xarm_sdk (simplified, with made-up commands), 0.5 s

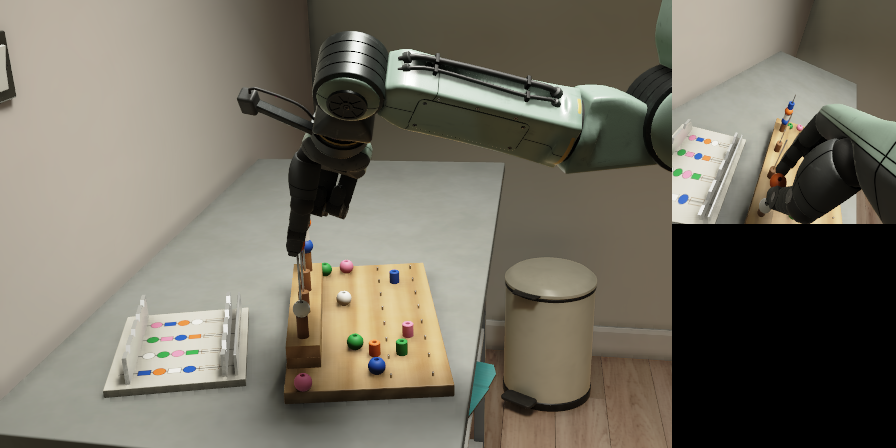R 531 -170 186, 30 -5 -95, -26 -97 -3, 8, tips 20 36 149, 21 72 151, 8 53 80, -14 50 71. Camera 587 813 567, -10 -93 -35, -99 12 -5
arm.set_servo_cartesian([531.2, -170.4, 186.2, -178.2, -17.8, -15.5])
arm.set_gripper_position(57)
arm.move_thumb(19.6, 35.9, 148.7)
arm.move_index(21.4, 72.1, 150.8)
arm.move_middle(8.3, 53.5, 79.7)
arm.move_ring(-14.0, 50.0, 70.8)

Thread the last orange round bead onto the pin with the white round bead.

arm.set_servo_cartesian([531.5, -170.6, 123.5, -178.2, -17.8, -15.5])
arm.set_gripper_position(0)
arm.move_thumb(19.6, 37.9, 148.7)
arm.move_index(21.4, 70.1, 150.8)
arm.move_middle(8.3, 54.2, 79.9)
arm.move_ring(-13.0, 50.0, 71.0)
